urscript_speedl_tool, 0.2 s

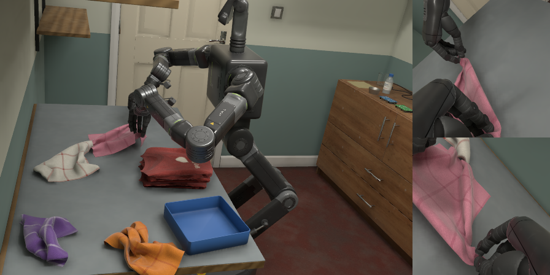R -211 725 1806, 0 100 0, -84 0 -55, 0, tips 17 56 120, 21 66 126, 4 41 123, -13 49 122, -27 50 110. L -163 713 1605, 0 100 -1, 27 0 -96, 0, tips 16 -36 123, 22 -49 125, 5 -48 126, -13 -47 122, -28 -49 109. Base. Camera 784, 5 40 92, 99 -13 0

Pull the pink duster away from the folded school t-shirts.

speedl(in_tool([-0.004, 0.017, 0.033, 0.00, 0.00, 0.00]), a=5) # right
rq_move(255) # right
set_thumb([0.000, 0.000, 0.000]) # right
set_index([0.000, 0.000, 0.000]) # right
set_middle([0.000, 0.000, 0.000]) # right
set_ring([0.000, 0.000, 0.000]) # right
set_little([0.000, 0.000, 0.000]) # right
speedl(in_tool([-0.027, -0.007, 0.037, 0.01, 0.03, 0.03]), a=5) # left
rq_move(255) # left
set_thumb([0.000, 0.000, 0.000]) # left
set_index([0.000, 0.000, 0.000]) # left
set_middle([0.000, 0.000, 0.000]) # left
set_ring([0.000, 0.000, 0.000]) # left
set_little([0.000, 0.000, 0.000]) # left
set_base([0.000, 0.000, 0.00])
